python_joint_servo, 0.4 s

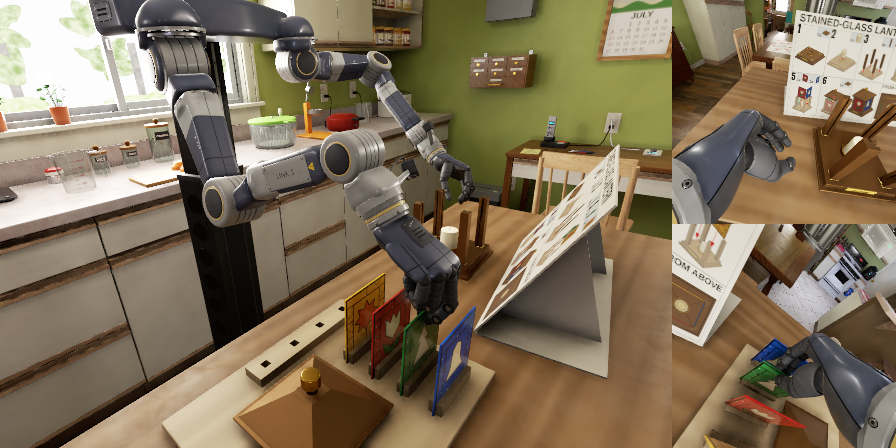R joints 21 41 -12 68 6 -71 3, 640 -332 125, 0 0 -100, 98 -22 0, 0, tips 15 42 124, 24 54 125, 7 54 126, -10 40 62, -19 36 59. L joints 63 82 -129 83 40 5 100, 551 244 98, 15 -66 -73, -97 -22 1, 16, tips 15 -31 124, 21 -62 126, 4 -62 125, -12 -63 122, -28 -65 109. Torso joints 700. Base. Camera 751 -760 439, -47 80 -39, 87 49 -5
right.servo_j([0.371, 0.715, -0.213, 1.189, 0.109, -1.246, 0.058])
right.gripper.move(0.000)
right.move_thumb(0.015, 0.042, 0.124)
right.move_index(0.024, 0.054, 0.125)
right.move_middle(0.007, 0.054, 0.126)
right.move_ring(-0.010, 0.040, 0.062)
right.move_little(-0.019, 0.036, 0.059)
left.servo_j([1.099, 1.431, -2.251, 1.456, 0.698, 0.083, 1.738])
left.gripper.move(0.016)
left.move_thumb(0.015, -0.031, 0.124)
left.move_index(0.021, -0.062, 0.126)
left.move_middle(0.004, -0.062, 0.125)
left.move_ring(-0.012, -0.063, 0.122)
left.move_little(-0.028, -0.065, 0.109)
torso.move(0.700)
base.move(0.000, 0.000, 0.000)

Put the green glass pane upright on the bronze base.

right.servo_j([0.354, 0.774, -0.209, 1.246, 0.120, -1.363, 0.065])
right.move_thumb(0.018, 0.070, 0.111)
right.move_index(0.021, 0.042, 0.120)
right.move_middle(0.005, 0.041, 0.119)
right.move_little(-0.019, 0.036, 0.058)
